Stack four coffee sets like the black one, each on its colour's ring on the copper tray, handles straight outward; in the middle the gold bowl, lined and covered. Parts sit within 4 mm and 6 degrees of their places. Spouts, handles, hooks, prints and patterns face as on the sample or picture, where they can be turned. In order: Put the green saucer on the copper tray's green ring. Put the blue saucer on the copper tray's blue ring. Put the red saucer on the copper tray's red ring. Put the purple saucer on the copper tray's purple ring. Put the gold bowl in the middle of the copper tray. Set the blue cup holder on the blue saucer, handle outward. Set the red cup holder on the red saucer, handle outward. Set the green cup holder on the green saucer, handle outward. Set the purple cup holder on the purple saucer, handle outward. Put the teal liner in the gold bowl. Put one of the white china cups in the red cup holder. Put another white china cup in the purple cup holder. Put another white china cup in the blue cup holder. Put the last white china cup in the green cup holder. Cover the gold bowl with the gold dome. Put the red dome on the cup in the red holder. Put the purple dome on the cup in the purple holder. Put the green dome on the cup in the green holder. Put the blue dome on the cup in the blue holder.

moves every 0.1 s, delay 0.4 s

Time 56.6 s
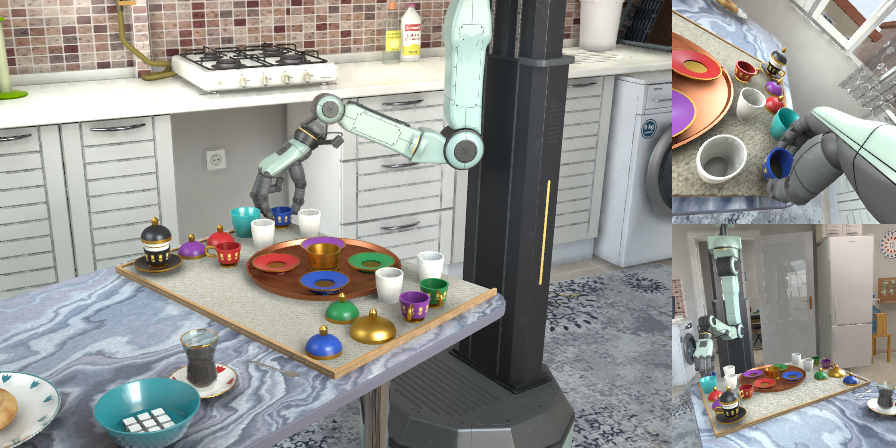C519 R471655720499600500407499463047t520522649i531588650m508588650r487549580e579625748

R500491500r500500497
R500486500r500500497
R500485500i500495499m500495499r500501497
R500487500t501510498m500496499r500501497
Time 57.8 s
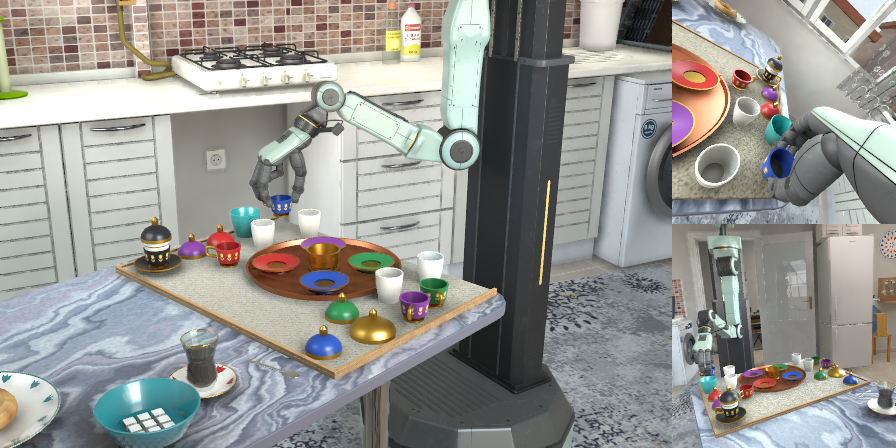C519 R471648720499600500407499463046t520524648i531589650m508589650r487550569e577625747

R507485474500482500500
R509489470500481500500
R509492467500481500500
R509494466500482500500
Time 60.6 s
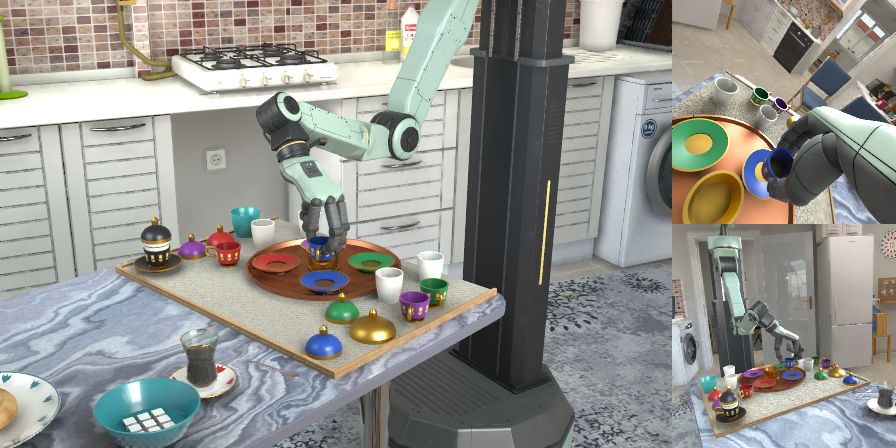C519 R497644629498600497565499424046t520524648i531589650m508589650r486551567e535608708

R500510500500500500500t500502500i500499500m500499500
R500507500t500499500i500501500m500501500
hold
Rt500499500i500501500m500501500
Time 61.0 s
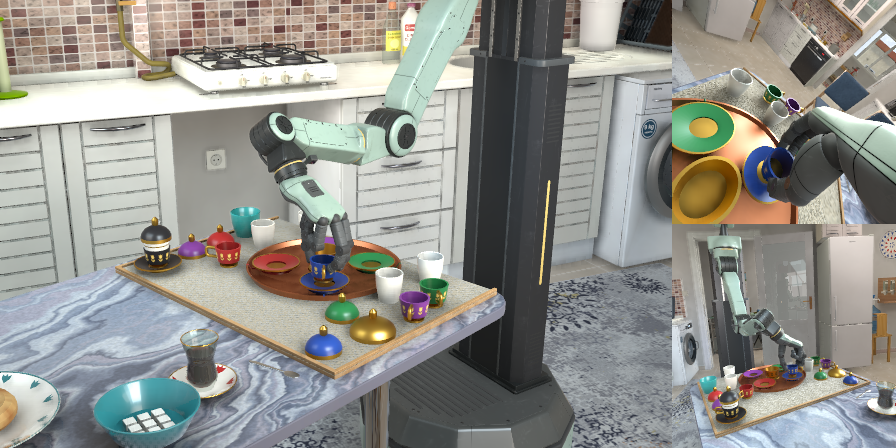C519 R497651628498600496573499432046t520524648i531589650m508589650r486551567e534607707

Ri500501500m500501500
Rt500497500i500504500m500503500
Rt500496500i500504500m500505500
Rm500504500r500499501
Rm500502500r500498506
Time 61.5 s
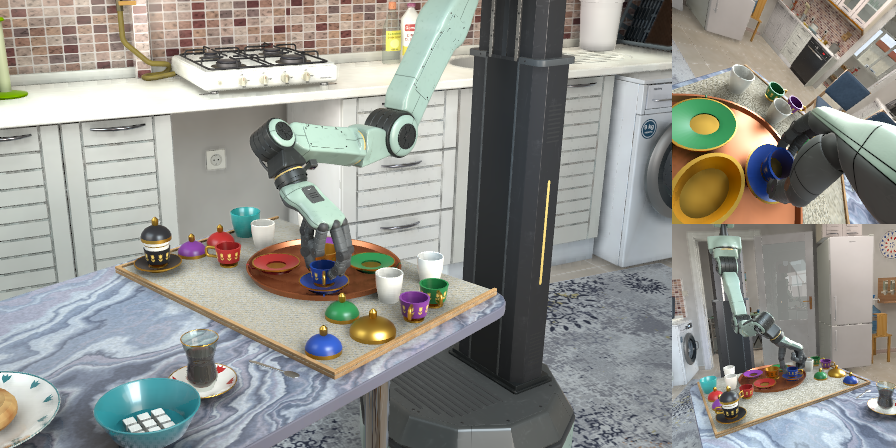C519 R497653628498600496573499432049t520522649i531591650m508590650r486551567e534607707

R500499500r500497508
R500496500r500498508
R499490500r500499506
R498484501501501499500r500500504
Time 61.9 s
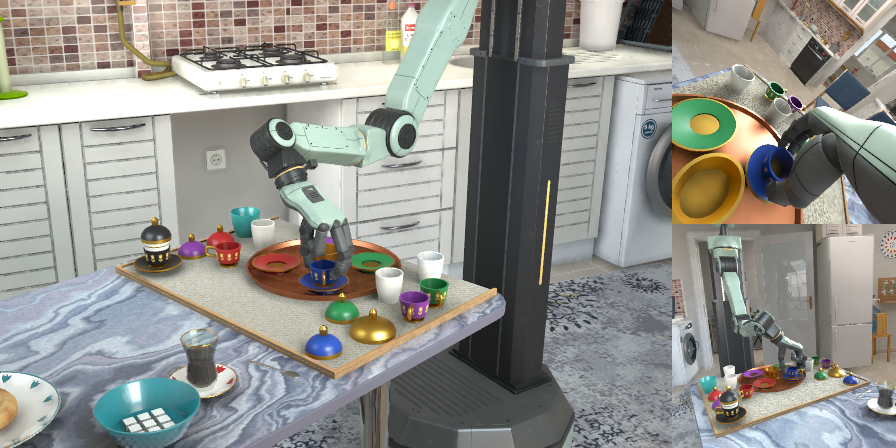C519 R497653628498600496573499432057t520518649i531594650m508595650r487550569e534607707

R492482505501505499500r500500503
R484484510501510500500
R474490516500515499500
R468495520500517499500
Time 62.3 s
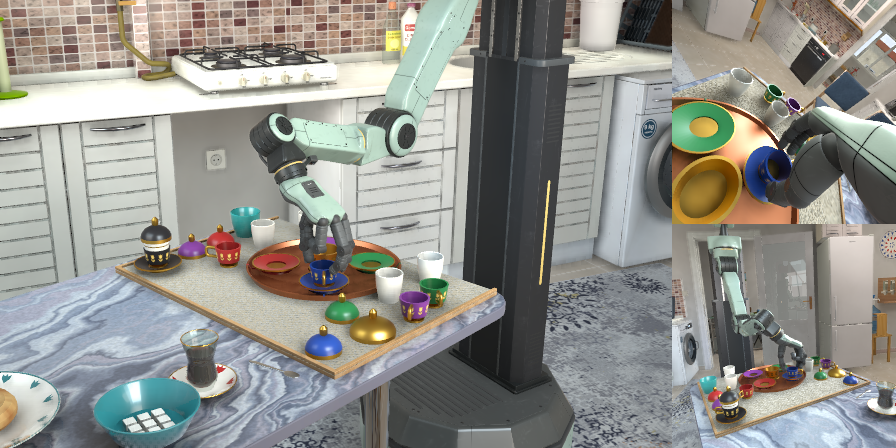C519 R497648628499600497573499431057t520518649i531594650m508595650r487548578e533606706

R465499522501518499500
R465501522501519500500
R465501522500519500500
R465502522500519500500
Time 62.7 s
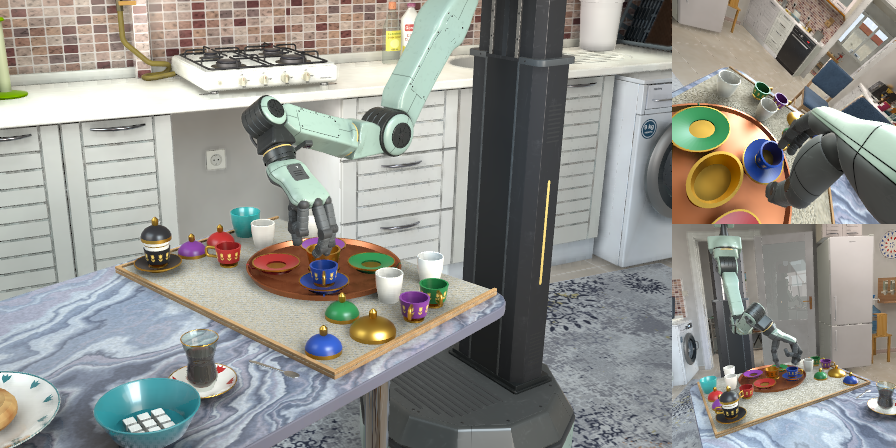C519 R487643635499600497557498418057t520518649i531594650m508595650r487548579e530607711

R465502522500519500500
R465503522500518500500
R465503522501518500500
R466504522501519500500
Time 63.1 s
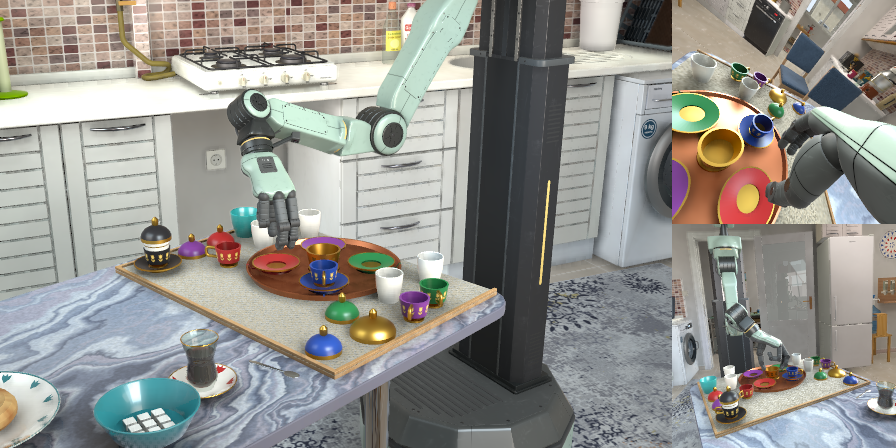C519 R471643644500600498531498405057t520518649i531594650m508595650r487548579e528608717

R469505520500519500500
R474506517500518501500
R482507511500515501500
R490507506500512501500
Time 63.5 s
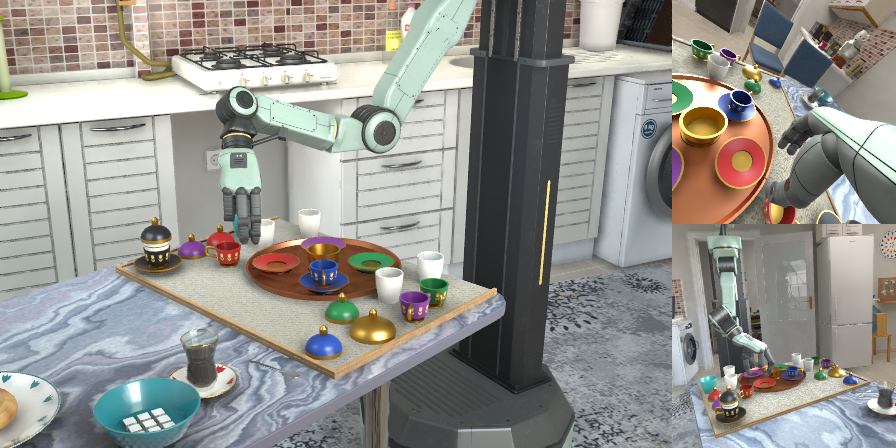C519 R455644654500600499502499400057t520518649i531594650m508595650r487548579e525608722

R496505502500507501500
hold
R500501500
hold
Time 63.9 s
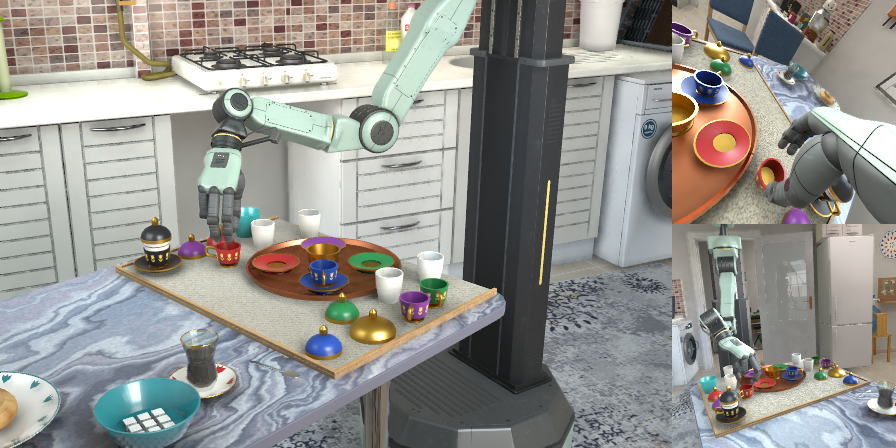C519 R447646660500600498478498402057t520518649i531594650m508595650r487548579e525609725

R500501500500501500500
R500502500500504500500
R500502500500508500500
R500503500500512500500
R500504500500513500500
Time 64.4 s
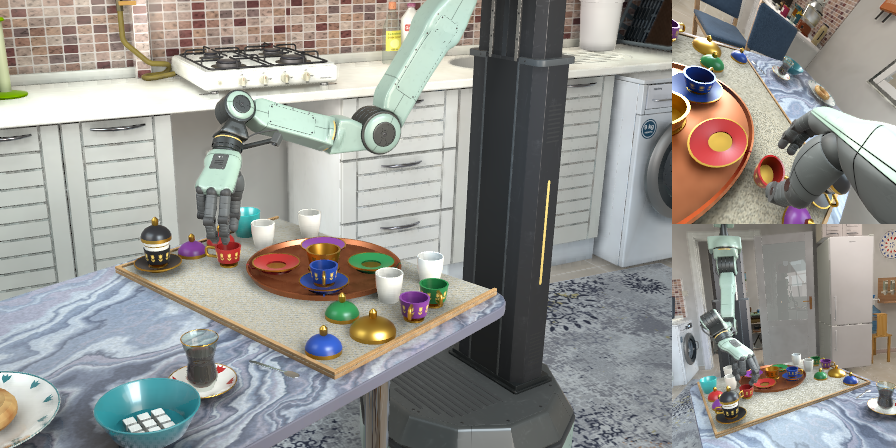C519 R447646660499600498476498403057t520518649i531594650m508595650r487548579e526610725

R501504500500512500500
R500504500500510500500
R500508500501506500500
R500513500
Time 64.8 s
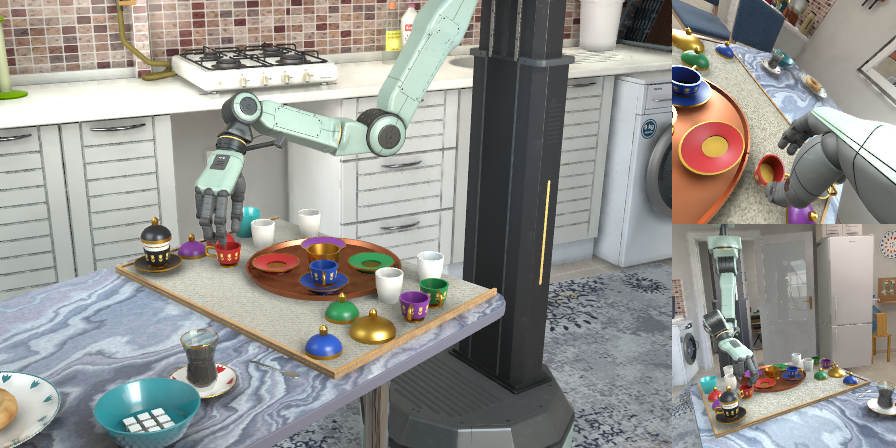C519 R447647660499600498461498408057t520518649i531594650m508595650r487548579e530612726

R500516500
R500516500t500502500i500498500m500498500
R500512500t500505500i500495500m500494500
R500507500t500509500i500491500m500491500
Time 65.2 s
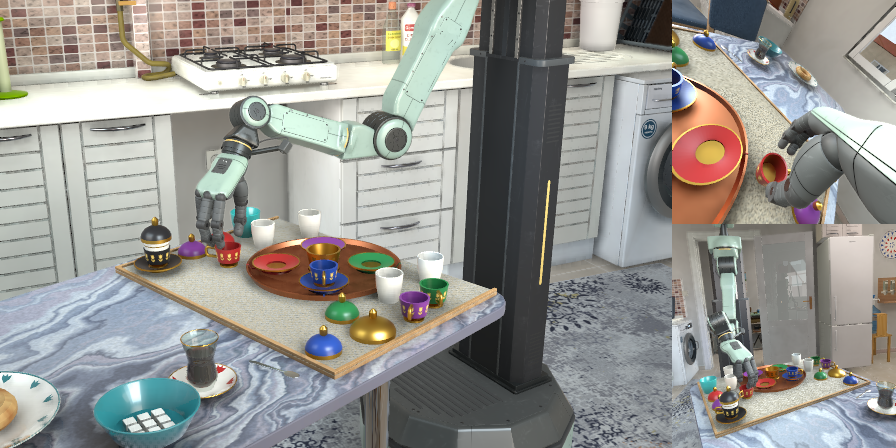C519 R447650660500600499452499412057t520518649i531594650m508595650r487548579e533613726

Rt500510500i500495500m500495500
Rt500499500i500498500m500495500
Rt500502499i500498499m500498499
Rt500505499i499495499m500496499r500501498
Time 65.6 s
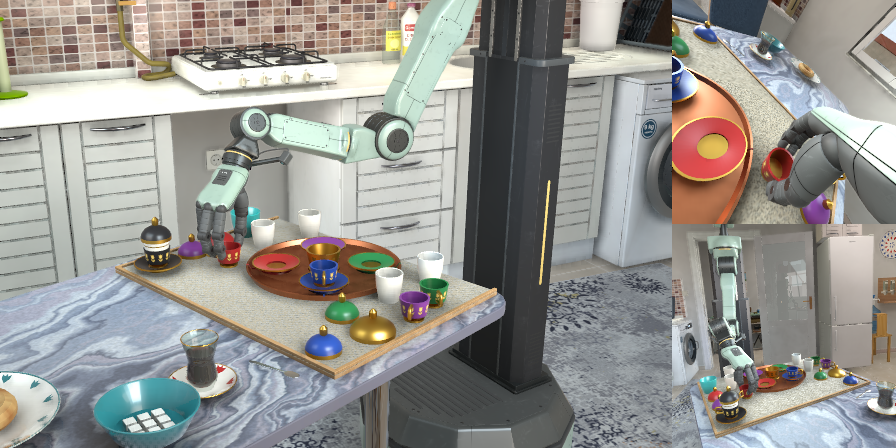C519 R447655660499600499452499412049t520522649i531590650m508589650r487548579e533614727

R500500500t501512498i499495499m500496498r500500496
R500497500
R500491500i500494500m500496499r500500496
R500485500i500494499m500495499r500500497
R500484500r500500497
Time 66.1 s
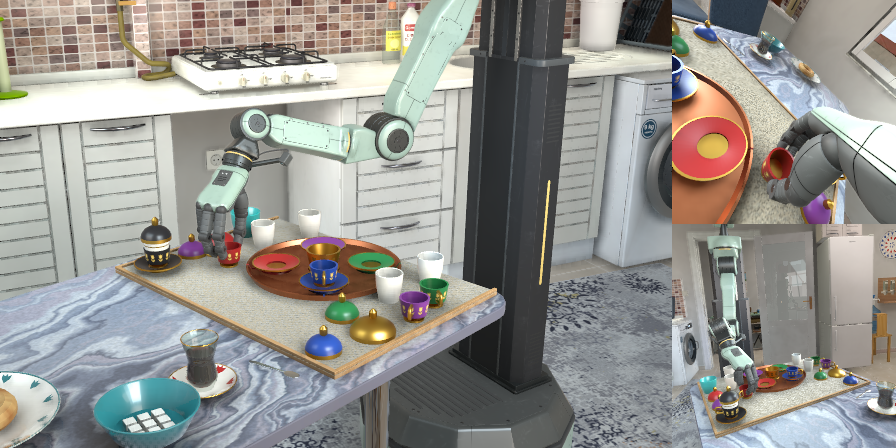C519 R447655660499600499452499412046t519522649i531588650m508587650r487549578e533614727

R500488500r500501497
R500493500
Rr500501497
hold
